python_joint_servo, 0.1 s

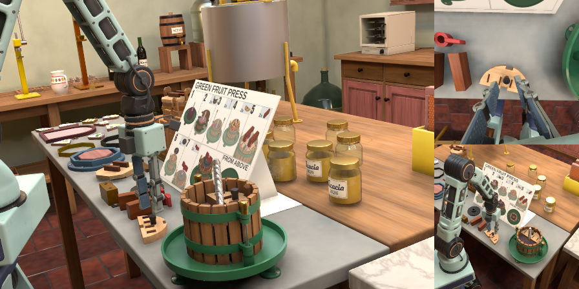R joints -26 19 6 134 -4 27 -5, 318 178 73, 0 0 -100, 64 -77 0, 36. Torso joints 405. Base. Camera 426 -911 493, 5 96 -27, 99 -8 -9
arm.servo_j([-0.454, 0.333, 0.107, 2.338, -0.068, 0.477, -0.080])
arm.gripper.move(0.036)
torso.move(0.405)
base.move(0.000, 0.000, 0.000)

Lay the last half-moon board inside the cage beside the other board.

arm.servo_j([-0.457, 0.358, 0.104, 2.337, -0.073, 0.455, -0.076])
